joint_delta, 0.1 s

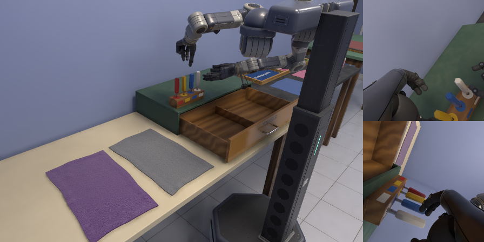R joints 61 43 -121 114 -13 -8 -29, 410 64 1036, 89 40 -22, -39 91 9, 51, tips 15 13 124, 24 79 125, 6 80 125, -10 40 62, -22 39 56. L joints -49 100 85 124 -59 -97 -99, 432 192 1132, 8 -5 -100, -89 44 -10, 52, tips 15 -13 124, 24 -80 125, 6 -80 125, -10 -40 66, -21 -39 60. Torso joints 669. Base. Camera -460 1159 1538, 60 -63 -49, -71 -70 4

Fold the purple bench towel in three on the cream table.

R535480492538522432526501t500499499i500501500m500501500r499501502l500500502 L356456498511511597645500t500500501i500500500m500500500r500500500l500500500 T498 B500500500
